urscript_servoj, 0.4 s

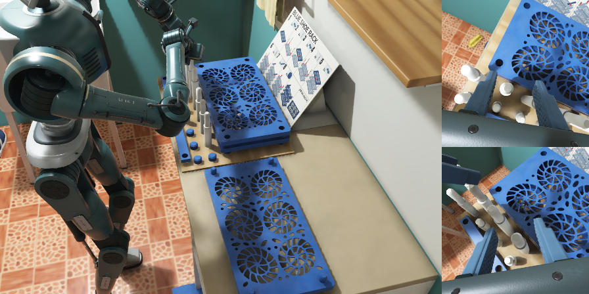R joints 64 -3 -80 92 -134 60 25, 404 241 238, 27 65 -71, 93 -37 1, 48. L joints 93 92 -106 138 -134 71 77, 384 381 237, 52 21 -82, 36 -93 -1, 48. Torso joints 488. Base. Camera 390 -1112 1086, 5 73 -69, 100 -8 -1
servoj([1.1230, -0.0597, -1.3878, 1.5981, -2.3374, 1.0494, 0.4318]) # right
rq_move(143) # right
servoj([1.6247, 1.6081, -1.8580, 2.4109, -2.3391, 1.2351, 1.3356]) # left
rq_move(144) # left
set_torso([0.488])
set_base([0.000, 0.000, 0.0000])

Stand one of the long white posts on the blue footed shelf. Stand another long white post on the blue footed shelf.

servoj([1.1037, -0.0620, -1.4017, 1.5833, -2.3576, 1.0253, 0.4308]) # right
servoj([1.5889, 1.6091, -1.8837, 2.4035, -2.3976, 1.2236, 1.3988]) # left
set_base([0.000, 0.000, 0.0002])
